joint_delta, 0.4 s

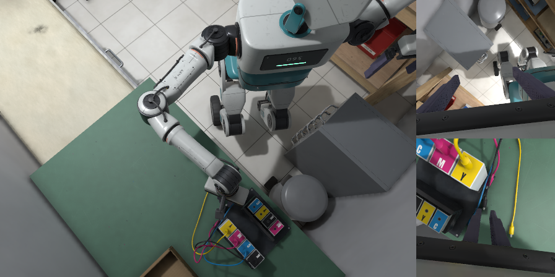R joints 100 47 -94 89 -90 85 73, 557 -267 43, 19 2 -98, -50 -86 -11, 20. L joints 23 132 20 124 -32 99 -142, 226 297 245, 0 0 -100, 0 -100 0, 128. Torso joints 233. Base. Camera 582 -334 1038, -25 3 -97, 12 99 0

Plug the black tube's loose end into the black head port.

R498464468453520509495500 L500501501497501502499500 T498 B500500500
